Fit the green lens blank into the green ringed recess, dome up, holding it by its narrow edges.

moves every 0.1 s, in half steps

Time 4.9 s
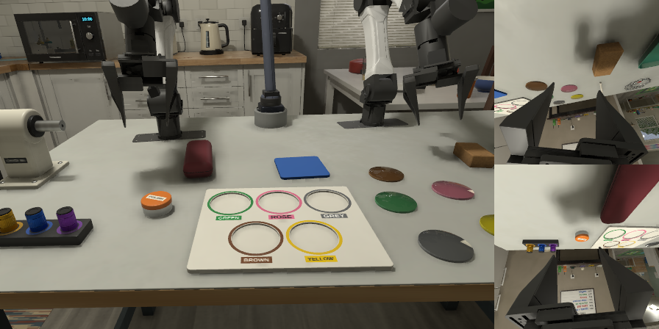C524 R453543390515577438595506530075 L605547409502579439593476471075

hold
R514500497500498500500
R536500491500494500500
R563502482500492500500
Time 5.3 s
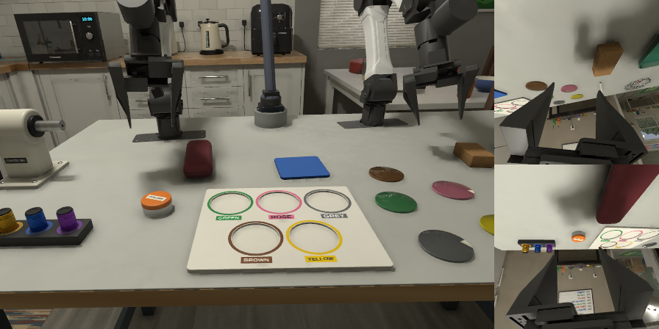C524 R458544389517577439594506533075 L605547409502579439593476471075

R582500473498490499500
R598500470499486497500
R609498471499484497500
R614500471499484497500
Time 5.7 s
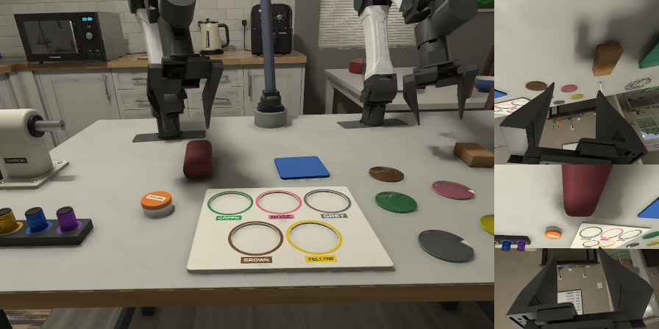C524 R477544383523577440591505542075 L605547409502579439593476471075

R616502470498484499500
R615504469500482500500
R618504469501480498500
R619504467499480497500
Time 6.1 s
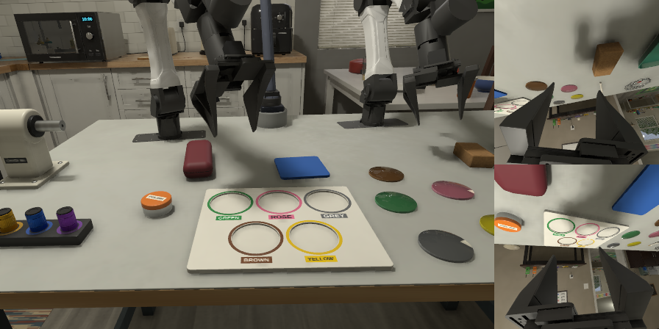C524 R499545377532577444585504553075 L605547409502579439593476471075

R620504468499480497500
R619506470501480498500
R619506470501480498500
R618508471501482498500
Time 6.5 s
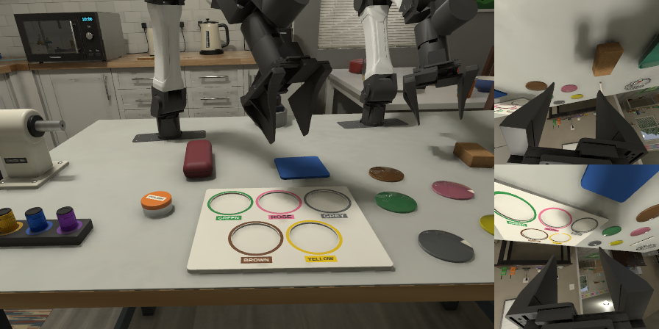C524 R523545371540576448577502563075 L605547409502579439593476471075

R616508475501482498500
R613514475503482499500
R609520475503482499500
R604528475502482501500
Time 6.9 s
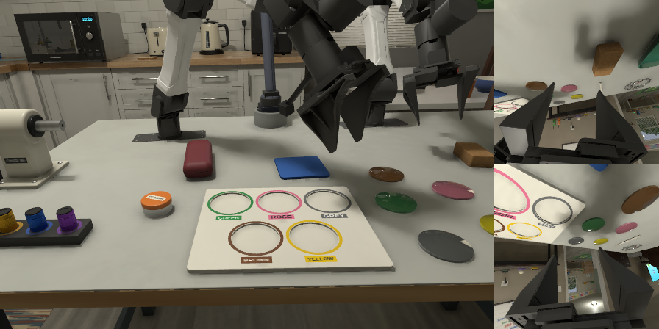C524 R545547365547575454570501572075 L605547409502579439593476471075

R597534479502484501500
R579536485502486501500
R563534489503488499500
R545528492
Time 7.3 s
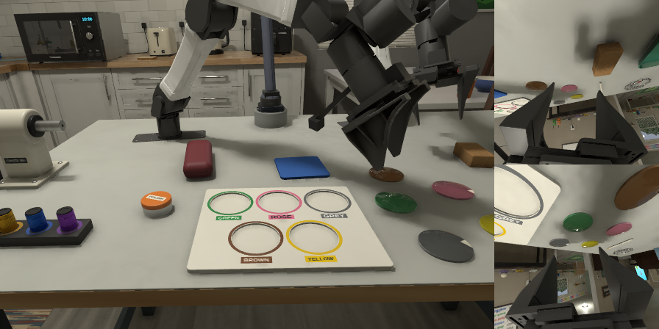C524 R560553361551575458563500577075 L605547409502579439593476471075

R526520495
R512512500
hold
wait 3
R505522499503500502500
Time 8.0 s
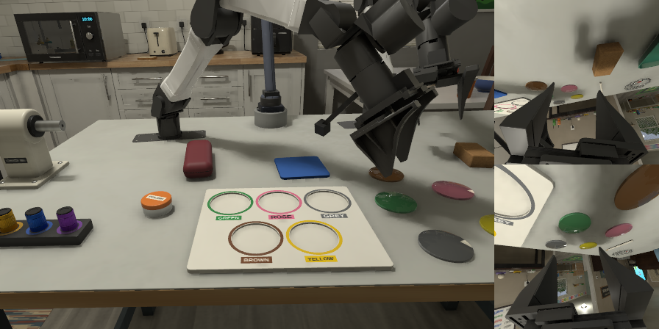C524 R562554361551575459563500578075 L605547409502579439593476471075

R507538493507500504500
R509550494509500505500
R506548494507500504500
R502538492505500503500
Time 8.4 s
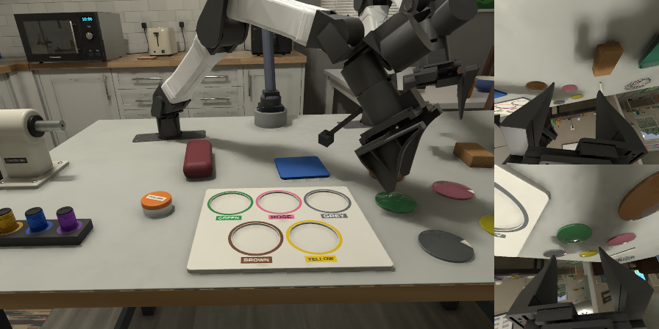C524 R563562359549578462563498578075 L605547409502579439593476471075

R501528491505502503500
R500516493
hold
hold
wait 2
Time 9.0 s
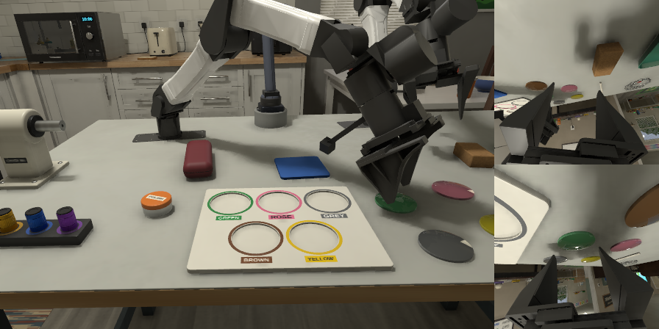C524 R563565358548579463563498577075 L605547409502579439593476471075

R499514502
R500522504502498501500
R498528503
R501526503
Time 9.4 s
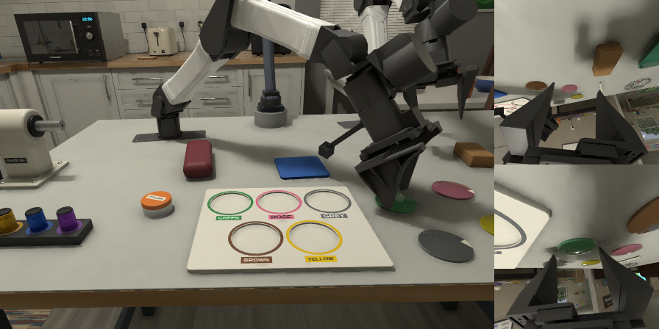C524 R564568359548580463563498578075 L605547409502579439593476471075

R502522504
R504520505
R504516505
R504516505500498500487
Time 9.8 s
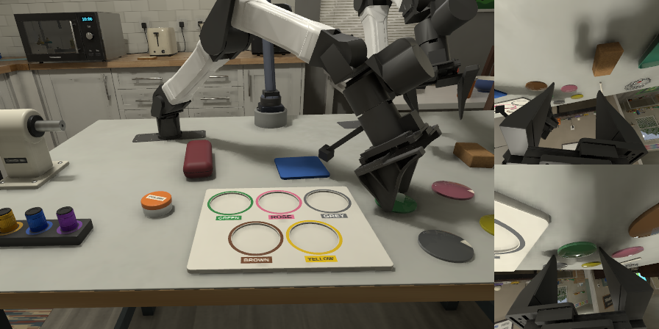C524 R564569359549579463563497578071 L605547409502579439593476471075

hold
R500516507
R498514508
R498514508
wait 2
R494498510502500504496
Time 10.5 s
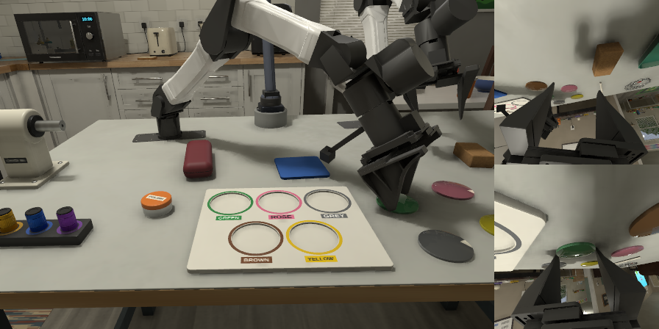C524 R565569359550578463562497578064 L605547409502579439593476471075

R487480513
R478456517502504504500
R468434518500510500500
R446430512497518498500
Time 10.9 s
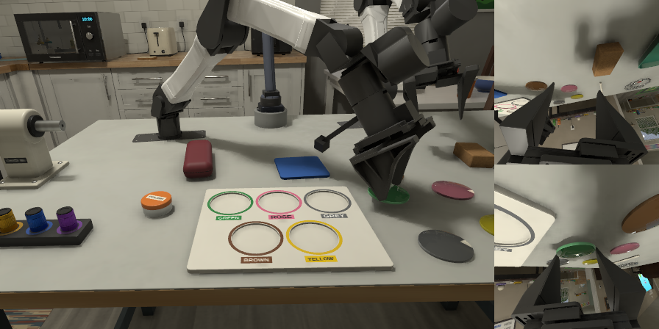C524 R560563361546580462565498576064 L605547409502579439593476471075

R425442508497524498500
R404466500497528498500
R390486496499532497500
R385496496498534499500
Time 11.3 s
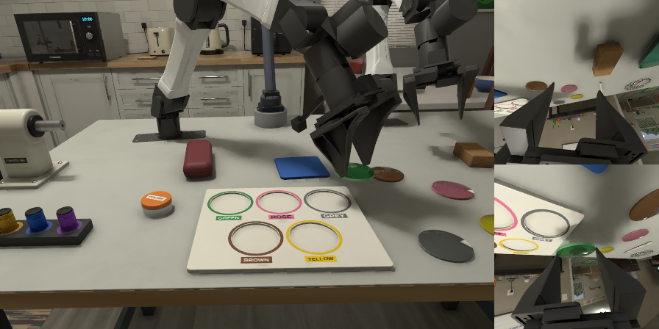C524 R543556362540579453578498563064 L605547409501579439593476471075

R387496497498534499500
R388494500497534498500
R388494500497534498500
R389494498497532498500
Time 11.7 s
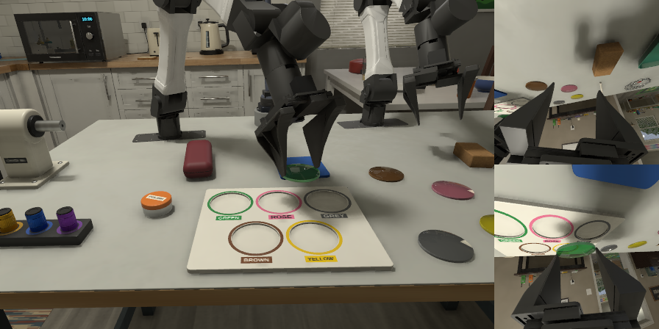C524 R523556361530578445589498546064 L605547409502579439593476471075

R387496497497532498500
R393502498499528497500
R405508498499524497500
R427510500498516499500
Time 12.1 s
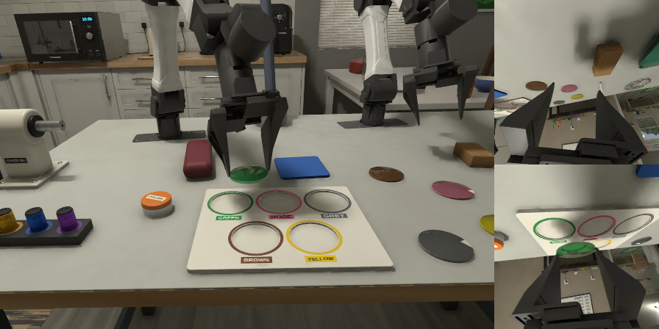C524 R502557361519578440596498527064 L605547409502579439593476471075

R448508501498510499500
R469504500
R484500500
hold
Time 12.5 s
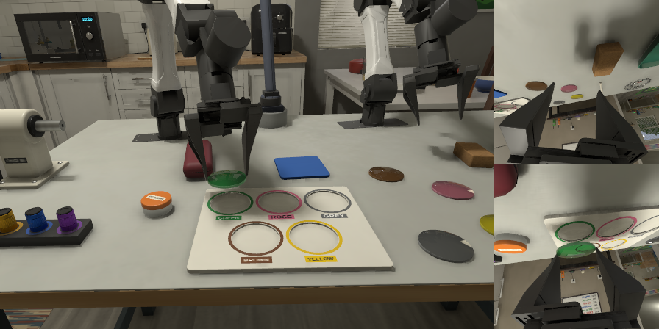C524 R493559361515577439598497521064 L605547409502579439593476471075

hold
hold
R501508494500500500500
R505518489
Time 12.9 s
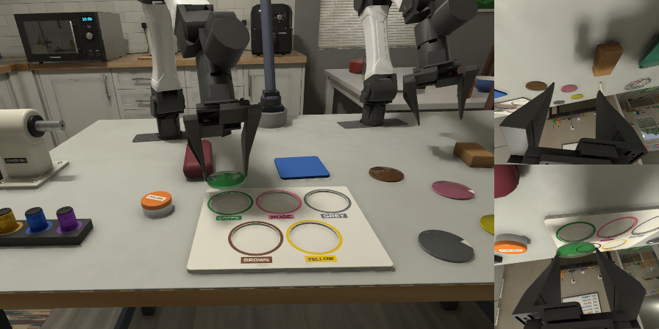C524 R492560361515578439598498521064 L605547409502579439593476471075

R506528487502500501500
R504530486503500502500
R503524488
R505518489
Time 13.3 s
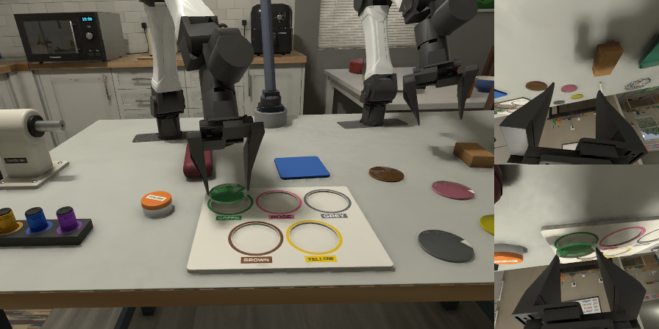C524 R493565359514579441598498521064 L605547409502579439593476471075

R505510491500500500500
R501506494
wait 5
R503504499
R503508502
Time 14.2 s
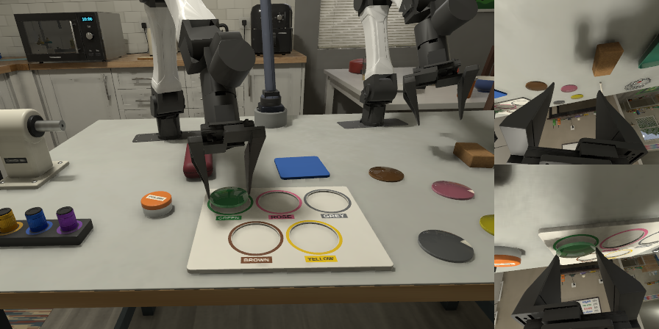C524 R494566359514579441598499521064 L605547409502579439593476471075

R502512501500500500500
R502516504
R503514502500498500500
R502510504
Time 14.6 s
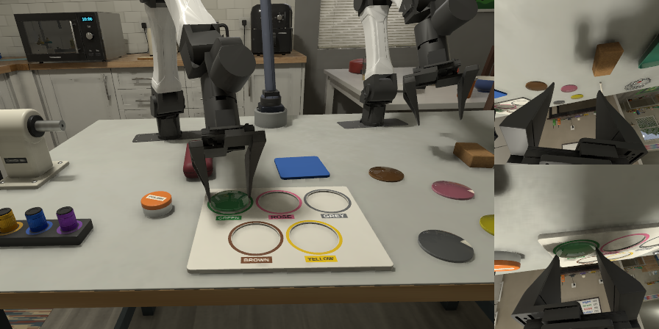C524 R494568359514579441598498522064 L605547409502579439593476471075

R503506502
R502508504502500501500
hold
hold
hold
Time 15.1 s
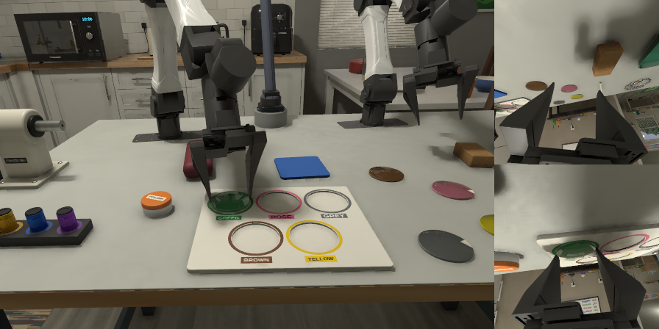C524 R494568359515579440598499522064 L605547409502579439593476471075

R501506503502500501510
R501506503502500501505
hold
R501508505
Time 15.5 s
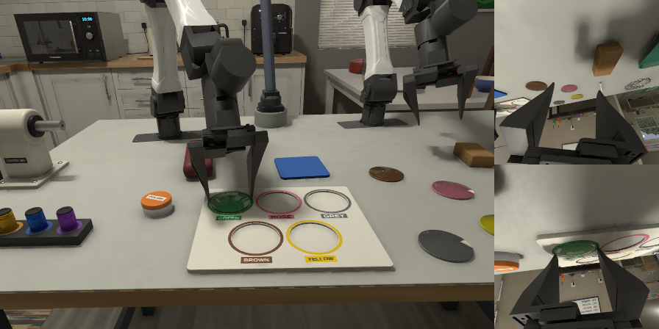C524 R494568359515579440598499522069 L605547409502579439593476471075

R501500505
R500488504
R499470506
R500450507
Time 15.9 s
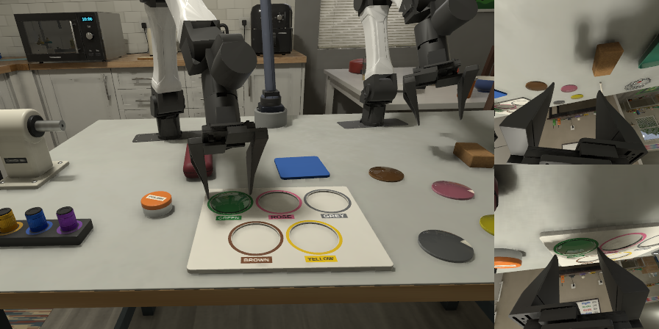C524 R494566360514580442598499522069 L605547409502579439593476471075

R500434512498500499506
R498426522
R495430532
R493444531
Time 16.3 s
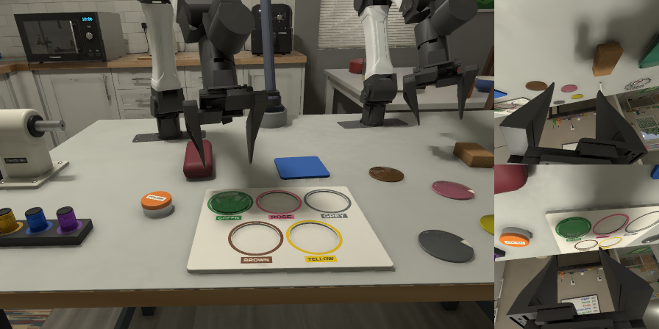C524 R493553365514579441598499522075 L605547409502579439593476471075

R494460525
R497472517500500500500
R498480511
hold
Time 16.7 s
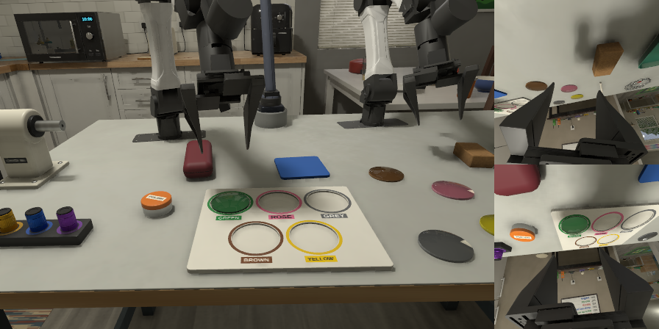C524 R492549368514580442597499522075 L605547409502579439593476471075

hold
hold
hold
hold
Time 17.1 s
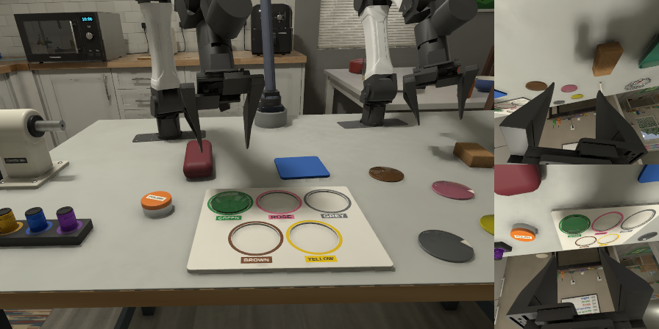C524 R492549368514580442597499522075 L605547409502579439593476471075

hold
hold
hold
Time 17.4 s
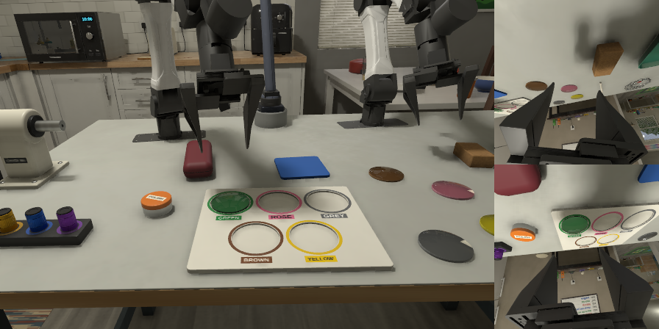C524 R492549368514580442597499522075 L605547409502579439593476471075

hold
hold
hold
hold
hold
hold
hold
hold
hold
hold
hold
hold
hold
hold
hold
hold
hold
hold
hold
hold
hold
hold
hold
hold
hold
hold
hold
hold
hold
hold
hold
hold
hold
hold
hold
hold
hold
hold
hold
hold
hold
hold
hold
hold
hold
hold
hold
hold
hold
hold
hold
R503494499
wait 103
done
